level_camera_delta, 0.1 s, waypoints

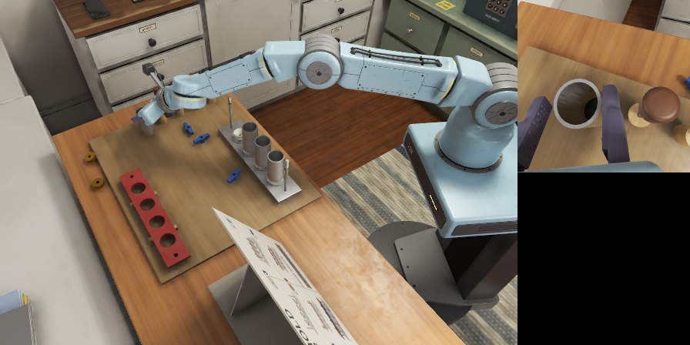R -323 760 887, -73 57 38, 46 0 89, 52. Camera 1703, -1 76 65, 100 2 0

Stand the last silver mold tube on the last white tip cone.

R499507498500500500500
